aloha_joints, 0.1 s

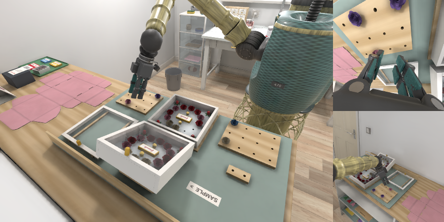R joints 156 48 17 110 -80 -54 65, 746 -454 101, 37 -17 -91, 43 90 1, 36. Torso joints 459. Base. Camera 1130 94 528, -56 -53 -64, -67 74 -4
[2.721, 0.836, 0.298, 1.913, -1.394, -0.950, 1.137, 0.32, 0.459, 0.000, 0.000, 0.000]

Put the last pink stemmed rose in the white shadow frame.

[2.684, 0.819, 0.272, 1.830, -1.396, -0.964, 1.217, 0.32, 0.458, 0.000, 0.000, 0.000]
